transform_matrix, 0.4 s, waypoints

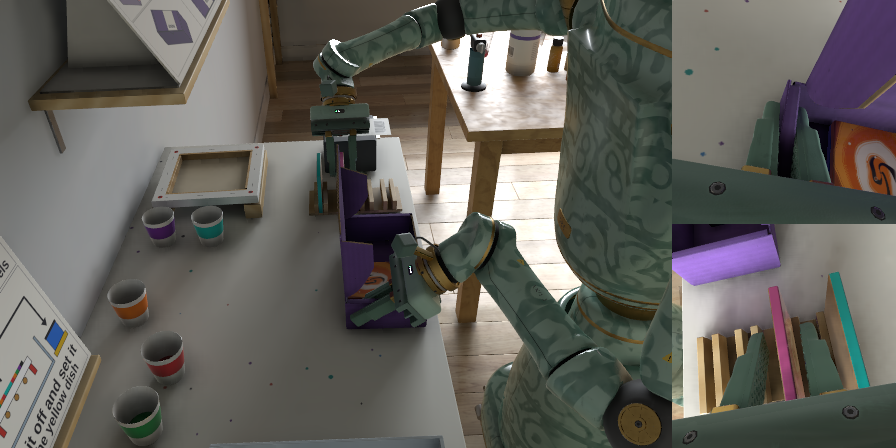R 521 -174 877, -2 69 -73, 100 3 0, 27. L 499 160 832, 81 0 -59, 1 -100 1, 9. Base. Camera 509 770 1456, 3 -80 -60, -100 0 -4
right matrix: -0.021 0.999 -0.024 0.521 0.727 0.032 0.686 -0.174 0.687 -0.003 -0.727 0.877; gripper: 0.027
left matrix: 0.587 0.009 0.809 0.499 0.009 -1.000 0.004 0.160 0.809 0.005 -0.587 0.832; gripper: 0.009
base: 0.000 0.000 0.000

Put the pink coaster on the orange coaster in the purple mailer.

right matrix: -0.020 1.000 -0.022 0.521 0.728 0.030 0.685 -0.175 0.685 -0.002 -0.729 0.877; gripper: 0.019
left matrix: 0.583 0.013 0.813 0.500 0.012 -1.000 0.007 0.160 0.813 0.005 -0.583 0.828; gripper: 0.007
base: 0.000 0.000 0.001
